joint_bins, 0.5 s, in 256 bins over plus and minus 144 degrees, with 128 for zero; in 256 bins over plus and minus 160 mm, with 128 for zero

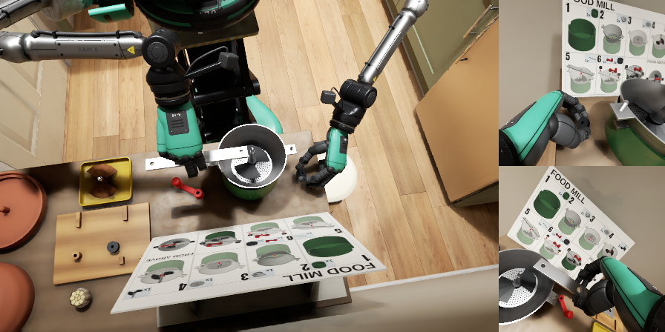R joints 123 46 -99 126 70 -84 86, 466 -92 188, 3 0 -100, 100 -8 3, 19, tips 15 29 124, 24 63 126, 6 63 125, -10 42 56, -22 42 51. L joints 103 73 -119 120 50 -14 90, 498 142 33, 3 -70 -72, -100 -4 -1, 17, tips 15 -32 124, 23 -63 125, 5 -64 124, -10 -43 56, -22 -42 51. Torso joints 219. Base. Camera 736 -51 800, -35 9 -93, 24 97 0

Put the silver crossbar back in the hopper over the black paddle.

127 110 129 120 128 126 137 11 128 128 128 128 128 128 128 128 128 128 128 128 128 128 128 128 128 128 128 128 128 128 5 128 128 128 128 128 128 128 128 128 128 128 128 128 128 128 127 128 128 128
